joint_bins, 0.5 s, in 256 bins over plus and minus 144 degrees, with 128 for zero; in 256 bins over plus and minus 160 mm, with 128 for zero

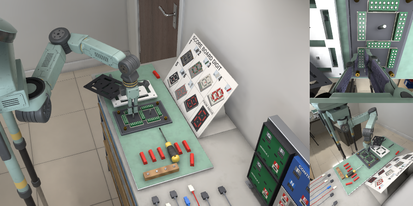R joints -66 104 83 121 74 89 -56, 631 24 46, 1 0 -100, 0 -100 0, 15. Torso joints 618. Base. Camera 333 -1082 1115, 26 69 -67, 94 -34 0

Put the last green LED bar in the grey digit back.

128 128 128 128 128 128 129 65 128 128 128 128
